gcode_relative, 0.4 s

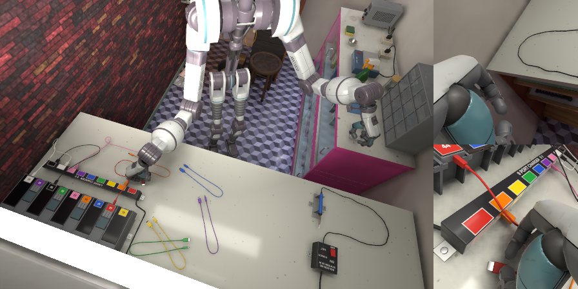R 540 -629 6, 12 11 -99, -26 -95 -14, 3, tips 24 41 133, 26 75 135, 9 54 92. L 621 482 202, 0 1 -100, -94 -34 -1, 2, tips 24 -42 133, 27 -75 135, 9 -54 93. Base. Camera 1010 -382 1102, -48 15 -86, 22 97 5

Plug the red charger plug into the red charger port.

T1 G91 G1 X0.0 Y-1.4 Z-3.2 A0.0 B0.0 C0.0 S3.2
T2 G91 G1 X0.0 Y0.0 Z0.0 A0.0 B0.0 C0.0 S2.6
